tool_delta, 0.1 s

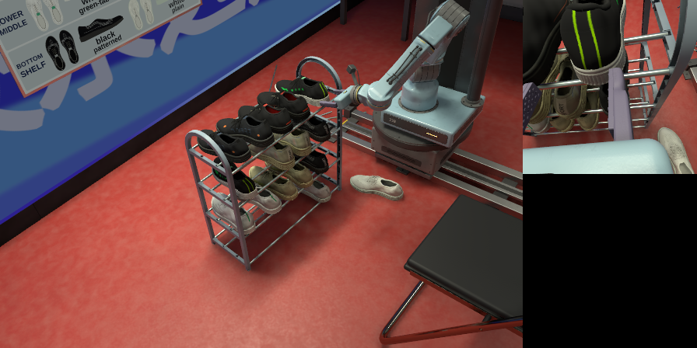R 173 999 1509, -68 30 67, 69 -4 72, 72. Base. Camera 1593, -7 67 74, 99 10 0

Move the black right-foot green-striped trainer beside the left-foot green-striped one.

R508520510501505504500
